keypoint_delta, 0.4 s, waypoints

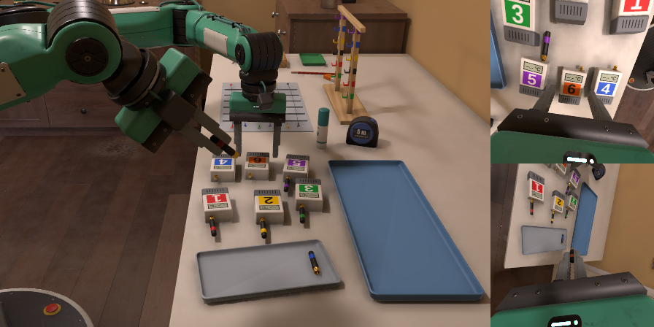R -36 270 583, 62 70 35, 62 -71 34, 8. L 26 455 935, 0 100 1, -100 0 7, 66. Camera 506, 0 46 89, 100 0 0

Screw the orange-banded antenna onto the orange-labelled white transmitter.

R501500500504495503495507498 L500525500
